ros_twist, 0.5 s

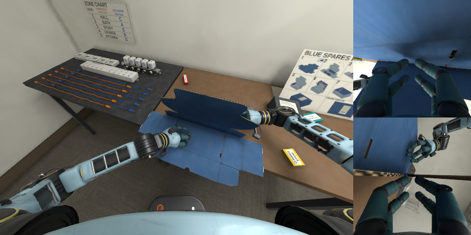R 450 -223 917, 9 97 -22, -34 24 91, 11, tips 19 -14 131, 19 13 130, -19 14 131, -19 -14 131. L 414 -42 852, 52 -67 -53, 73 67 -14, 11, tips 19 13 131, 19 -14 131, -19 -14 131, -19 14 131. Base. Head 0 52. Camera 124 -1 1345, 62 0 -78, 0 -100 0

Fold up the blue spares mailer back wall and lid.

right_twist: {linear: {x: -0.013, y: 0.007, z: -0.002}, angular: {x: -0.08, y: -0.15, z: 0.07}}
right_gripper: {position: 0.010}
right_thumb: {thumb_x: 0.000, thumb_y: 0.000, thumb_z: 0.000}
right_index: {index_x: 0.000, index_y: 0.001, index_z: 0.002}
right_middle: {middle_x: 0.000, middle_y: 0.000, middle_z: 0.000}
right_ring: {ring_x: 0.000, ring_y: 0.000, ring_z: 0.000}
left_twist: {linear: {x: -0.001, y: 0.000, z: 0.000}, angular: {x: 0.00, y: 0.00, z: 0.00}}
left_gripper: {position: 0.025}
left_thumb: {thumb_x: -0.002, thumb_y: 0.003, thumb_z: 0.000}
left_index: {index_x: 0.000, index_y: 0.000, index_z: 0.000}
left_middle: {middle_x: 0.000, middle_y: 0.000, middle_z: 0.000}
left_ring: {ring_x: 0.000, ring_y: 0.000, ring_z: 0.000}
cmd_vel: {linear: {x: 0.000, y: 0.000}, angular: {z: 0.000}}
head: {pan: 0.00, tilt: 0.00}
